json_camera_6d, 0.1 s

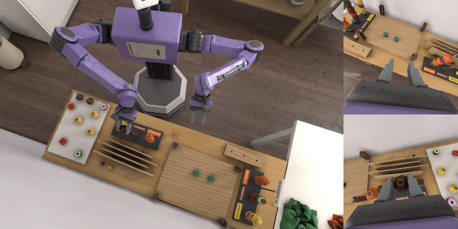R -237 73 1086, -22 78 58, -94 -32 7, 38. L 125 30 1075, -8 82 57, -99 -12 3, 39. Base. Camera 1303, 0 -23 -97
{"right": {"position": [-0.237, 0.073, 1.086], "rotation": [-0.245, 0.530, -0.812, -0.943, -0.324, 0.074], "gripper": 0.038}, "left": {"position": [0.125, 0.030, 1.075], "rotation": [-0.091, 0.564, -0.821, -0.993, -0.116, 0.030], "gripper": 0.039}, "base": [0.000, 0.000, 0.000]}

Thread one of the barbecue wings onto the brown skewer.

{"right": {"position": [-0.208, 0.073, 1.092], "rotation": [-0.246, 0.530, -0.811, -0.944, -0.320, 0.078], "gripper": 0.035}, "left": {"position": [0.125, 0.030, 1.075], "rotation": [-0.091, 0.563, -0.821, -0.993, -0.117, 0.030], "gripper": 0.039}, "base": [0.000, 0.000, 0.000]}
